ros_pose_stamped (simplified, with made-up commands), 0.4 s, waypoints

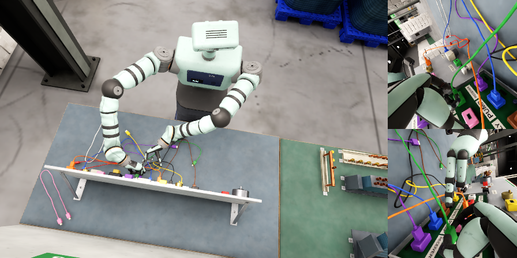R 628 -269 137, 49 4 -87, -6 100 2, 7, tips 16 25 91, 15 51 91, 5 38 53. L 566 -209 150, 94 8 -35, -8 100 0, 61, tips 13 11 103, 13 -89 104, 6 -36 62. Base. Camera 763 -21 1290, -36 0 -93, -14 99 6
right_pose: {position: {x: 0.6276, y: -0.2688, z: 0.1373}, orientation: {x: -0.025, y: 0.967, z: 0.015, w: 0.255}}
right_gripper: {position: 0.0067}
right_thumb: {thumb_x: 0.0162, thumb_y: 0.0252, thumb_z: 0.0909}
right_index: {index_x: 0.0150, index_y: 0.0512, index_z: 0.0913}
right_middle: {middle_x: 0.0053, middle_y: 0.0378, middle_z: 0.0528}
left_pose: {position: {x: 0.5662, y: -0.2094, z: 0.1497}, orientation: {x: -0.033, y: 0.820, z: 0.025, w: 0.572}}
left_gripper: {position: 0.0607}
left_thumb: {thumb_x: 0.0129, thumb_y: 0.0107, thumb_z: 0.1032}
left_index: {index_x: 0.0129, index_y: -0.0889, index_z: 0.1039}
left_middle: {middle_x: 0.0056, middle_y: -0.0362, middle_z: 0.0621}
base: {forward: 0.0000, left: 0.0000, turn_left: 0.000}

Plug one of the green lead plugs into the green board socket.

right_pose: {position: {x: 0.6283, y: -0.2693, z: 0.1374}, orientation: {x: -0.025, y: 0.967, z: 0.015, w: 0.255}}
right_gripper: {position: 0.0000}
right_thumb: {thumb_x: 0.0175, thumb_y: 0.0470, thumb_z: 0.0784}
right_index: {index_x: 0.0200, index_y: 0.0312, index_z: 0.0773}
right_middle: {middle_x: 0.0053, middle_y: 0.0374, middle_z: 0.0522}
left_pose: {position: {x: 0.5753, y: -0.2113, z: 0.1473}, orientation: {x: -0.033, y: 0.820, z: 0.025, w: 0.571}}
left_thumb: {thumb_x: 0.0129, thumb_y: 0.0109, thumb_z: 0.1035}
left_index: {index_x: 0.0132, index_y: -0.0887, index_z: 0.1041}
left_middle: {middle_x: 0.0056, middle_y: -0.0370, middle_z: 0.0614}
base: {forward: 0.0001, left: 0.0001, turn_left: 0.000}
